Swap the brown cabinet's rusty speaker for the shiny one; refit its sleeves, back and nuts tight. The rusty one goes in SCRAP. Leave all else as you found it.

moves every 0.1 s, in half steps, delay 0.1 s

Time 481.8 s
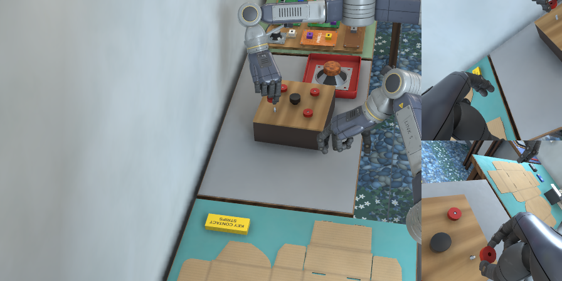C543 R520791603500600500530500405012t515528624i515564625m507545562r490542556l478542551e583744636 L560777532500600500599500483084t515503625i524404625m507404625r490460566l479461559e592755455

hold
hold
R506504501
R508510503500500502500
R511516505
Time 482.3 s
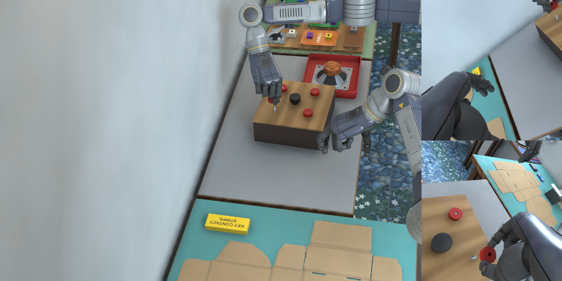C543 R520792603500600500530501405012t515528624i515564625m507545562r490542556l478542551e584745637 L560777532500600500599500483084t515503625i524404625m507404625r490460566l479461559e592755455

R513522504500500502500
R511520505
R506512503t499511497r500501500
R504506501
hold
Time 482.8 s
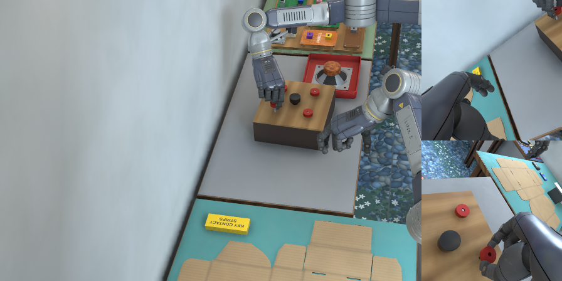C543 R522796604498600501530501405012t515528624i515564625m507545562r490542556l478542551e586749642 L560777532500600500599500483084t515503625i524404625m507404625r490460566l479461559e592755455

hold
hold
R502504502t502510497
R502508502
R502510500
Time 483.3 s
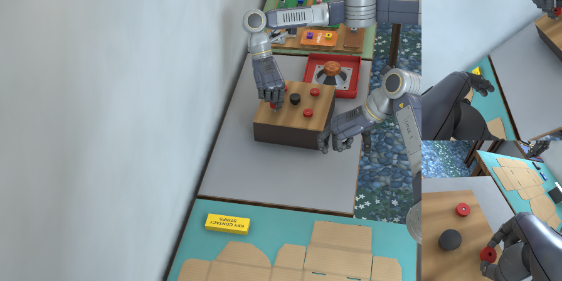C543 R522797604498600501530501405012t515528624i515565625m507545562r490543556l478542551e585749641 L560777532500600500599500483084t515503625i524404625m507404625r490460566l479461559e592755455

R504508499
hold
hold
hold
R500504500498502498500t501512497i502488497
R500508500497504496500t501513497i502487496
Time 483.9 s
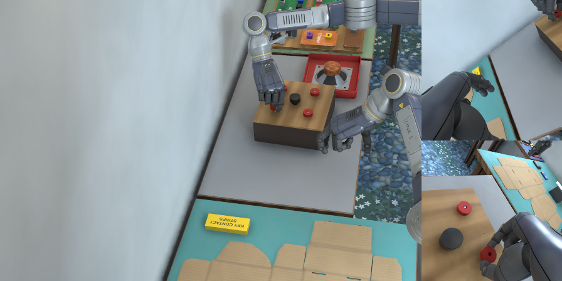C543 R522799604498600501530501405012t515528624i515565625m507545562r490543556l478542551e586750641 L560777532500600500599500483084t515503625i524404625m507404625r490460566l479461559e592755455

R502506500498516498500
R502500500500532500500
R500500502500556500500e534520572
R500500502500574500500
R502500502500582500500
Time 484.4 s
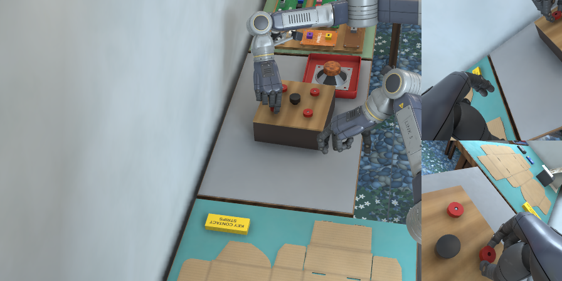C543 R521800604500600500504500400011t515528624i516564625m507545562r490543556l478542551e590754650 L560777532500600500599500483084t515503625i524404625m507404625r490460566l479461559e592755455

R502500502500588500500e552508569
R502500502498590500500
R502500502498586500500
R502500502500580500500e518464526
R502500500500578500500e506470511
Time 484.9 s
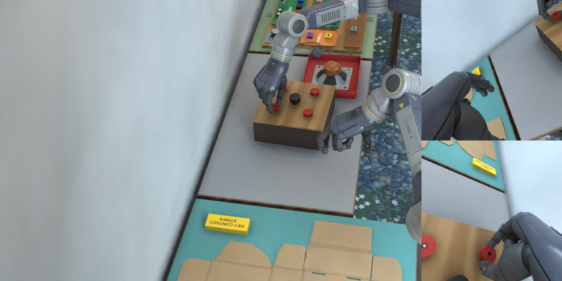C543 R521800604500600500430500429011t515529624i516564625m507545563r490543556l478542551e602754667 L560777532500600500599500483084t515503625i524404625m507404625r490460566l479461559e592755455

R502500500498578500500
R502500502498578500500
R502500500500582498500
R500500500500590498500e457480452
R500500500500598500500
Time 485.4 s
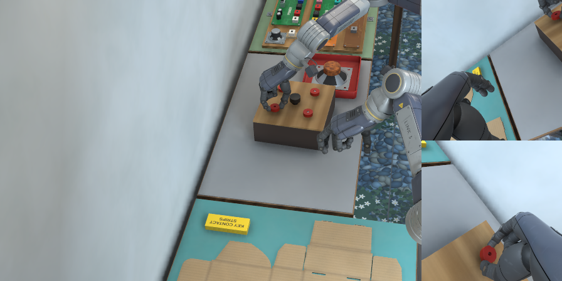C543 R521800604500600499400500496011t514529624i516565625m507545563r490543556l478542551e600748666 L560777532500600500599500483084t515503625i524404625m507404625r490460566l479461559e592755455

R502500502500606500500e446496421
R502500502500608500500
R500500500500608498500e451506398
R502500500500602498500
R504500499502582500500t503514497
